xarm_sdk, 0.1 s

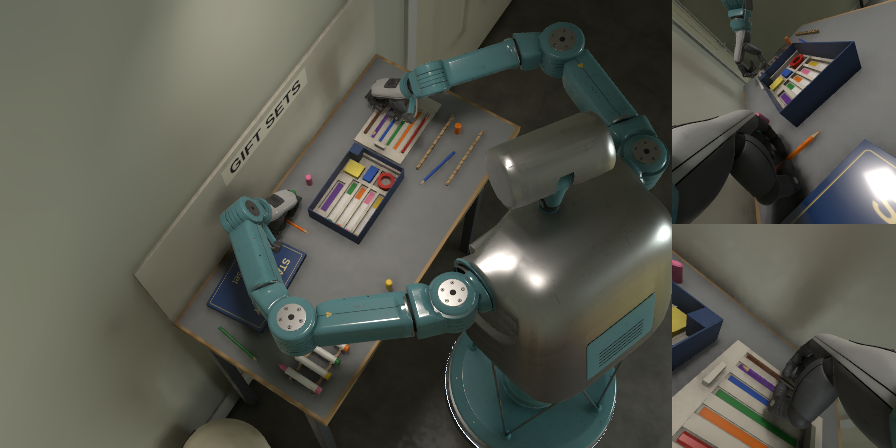R 639 5 24, -3 8 -100, 95 32 0, 5, tips 18 32 106, 18 61 108, 7 43 74. L 563 351 2, 0 0 -100, -34 94 0, 7, tips 17 -31 107, 18 -63 108, 6 -44 75. Base. Camera -231 645 1799, 36 -19 -91, -59 -80 -7
right.set_servo_cartesian([639.2, 5.5, 23.6, -179.9, -4.9, 108.5])
right.set_gripper_position(44)
right.move_thumb(18.0, 32.4, 106.3)
right.move_index(18.1, 61.2, 107.8)
right.move_middle(6.5, 43.5, 73.8)
left.set_servo_cartesian([562.8, 351.4, 2.0, 179.8, -0.2, -159.9])
left.set_gripper_position(66)
left.move_thumb(17.5, -30.9, 106.6)
left.move_index(17.9, -63.0, 107.7)
left.move_middle(6.2, -43.6, 74.5)
base.move(0.0, 0.0, 0.0)

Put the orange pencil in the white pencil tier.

right.set_servo_cartesian([639.2, 5.4, 23.8, -179.9, -4.9, 108.5])
right.set_gripper_position(43)
right.move_thumb(18.1, 32.3, 106.4)
right.move_index(18.1, 61.4, 108.0)
right.move_middle(6.5, 43.6, 74.0)
left.set_servo_cartesian([562.4, 352.4, -3.3, 179.7, -0.1, -159.8])
left.set_gripper_position(64)
left.move_thumb(17.5, -30.8, 106.6)
left.move_index(17.2, -63.0, 107.9)
left.move_middle(6.1, -43.1, 74.7)
base.move(-0.3, 0.1, 0.0)
